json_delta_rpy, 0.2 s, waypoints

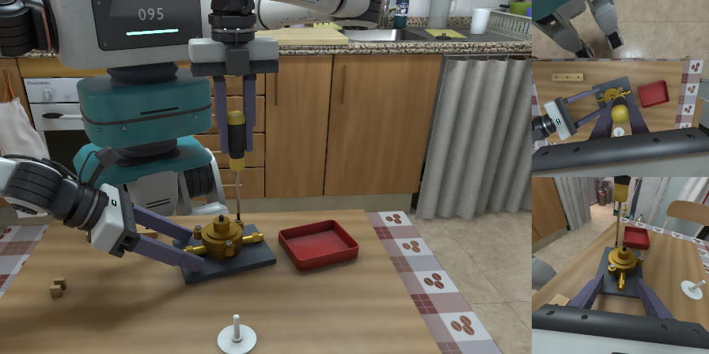R 415 -54 43, 13 79 -60, 99 -16 0, 76. L 408 45 213, 1 0 -100, 29 96 0, 28. Base. Camera 1007 -244 484, -77 45 -45, 50 87 0

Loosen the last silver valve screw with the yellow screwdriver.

{"right": {"position": {"x": -1.7, "y": -2.3, "z": -8.9}, "rotation": {"roll": -1.1, "pitch": 0.3, "yaw": 0.2}}, "left": {"position": {"x": 1.0, "y": -0.1, "z": -4.0}, "rotation": {"roll": 0.0, "pitch": 0.0, "yaw": 12.0}, "grip": 0.00}, "base": {"forward": -0.2, "left": 0.0, "turn_left": 0.0}}
